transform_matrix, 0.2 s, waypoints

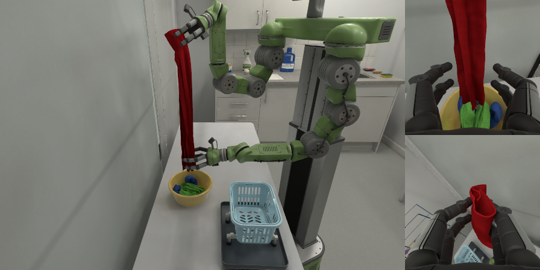R 595 -94 740, 84 42 -35, 24 -86 -46, 0, tips 20 -5 147, 18 9 148, -18 8 148, -18 -7 148. L 589 -77 223, 84 -51 -18, -53 -84 -10, 75, tips 18 45 146, 18 -46 147, -18 -46 147, -18 46 146. Base. Camera 904 804 821, -36 -82 -45, -91 41 -2
right matrix: 0.487 0.235 0.841 0.595 -0.303 -0.858 0.415 -0.094 0.819 -0.457 -0.346 0.740; gripper: 0.000; thumb: 0.020 -0.005 0.147; index: 0.018 0.009 0.148; middle: -0.018 0.008 0.148; ring: -0.018 -0.007 0.148
left matrix: 0.100 -0.535 0.839 0.589 -0.181 -0.839 -0.513 -0.077 0.978 -0.100 -0.181 0.223; gripper: 0.075; thumb: 0.018 0.045 0.146; index: 0.018 -0.046 0.147; middle: -0.018 -0.046 0.147; ring: -0.018 0.046 0.146
base: 0.000 0.000 0.000

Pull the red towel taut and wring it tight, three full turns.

right matrix: 0.484 0.236 0.843 0.594 -0.304 -0.858 0.415 -0.094 0.821 -0.456 -0.344 0.746; thumb: 0.019 0.033 0.117; index: 0.018 -0.044 0.100; middle: -0.018 -0.043 0.100; ring: -0.018 0.043 0.101
left matrix: 0.101 -0.535 0.839 0.589 -0.181 -0.839 -0.513 -0.077 0.978 -0.100 -0.181 0.223; index: 0.018 -0.045 0.147; middle: -0.018 -0.045 0.147
